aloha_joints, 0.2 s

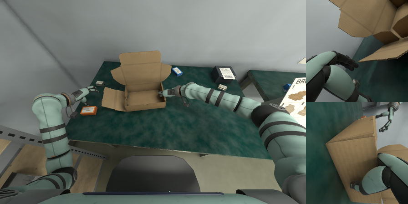R joints 56 47 -66 88 99 -25 -66, 552 -68 807, 53 20 -82, -9 98 18, 3, tips 10 38 103, 18 52 104, 4 55 105. L joints 12 18 25 118 73 -92 -7, 477 342 879, 34 -2 -94, -84 44 -31, 76, tips 13 6 104, 17 -81 105, 4 -85 105. Torso joints 234. Base. Head 0 49. Camera 139 1 1345, 55 0 -83, 0 -100 0
[0.201, 0.317, 0.428, 2.060, 1.266, -1.612, -0.123, 0.95, 0.013, 0.006, 0.104, 0.017, -0.081, 0.105, 0.004, -0.085, 0.105, 0.984, 0.817, -1.155, 1.542, 1.724, -0.437, -1.143, 0.04, 0.010, 0.038, 0.103, 0.018, 0.052, 0.104, 0.004, 0.055, 0.105, 0.234, 0.000, 0.000, 0.000, 0.001, 0.849]

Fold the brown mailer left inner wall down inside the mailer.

[0.174, 0.234, 0.414, 2.020, 1.191, -1.535, -0.238, 0.69, 0.013, -0.006, 0.105, 0.017, -0.069, 0.105, 0.004, -0.072, 0.105, 0.971, 0.810, -1.153, 1.536, 1.716, -0.425, -1.169, 0.00, 0.017, 0.065, 0.087, 0.017, 0.036, 0.097, 0.004, 0.044, 0.100, 0.233, 0.000, 0.000, 0.000, 0.001, 0.849]
